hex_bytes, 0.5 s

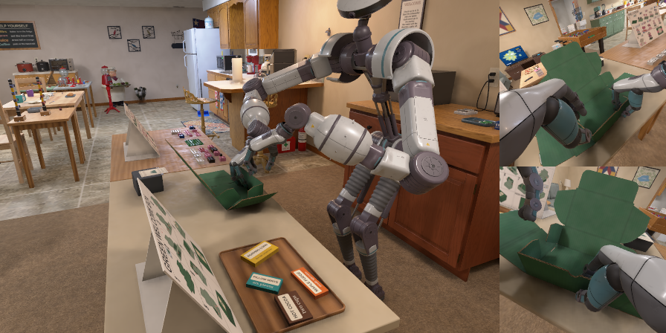R -33 563 1306, 13 95 -28, -90 -1 -44, 0, tips 22 42 152, 34 59 153, 6 59 150. L 35 432 1170, -3 96 26, 100 1 8, 32, tips 21 -32 153, 29 -84 155, 6 -85 154. Base. Camera 586, -1 35 94, 100 2 0

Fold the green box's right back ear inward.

7FE7FD7FD7FF8117F7FFF8027FF7F48008008007FA811808A1E7AAA0290E8D542ABB6800800800800800800800800800800800800
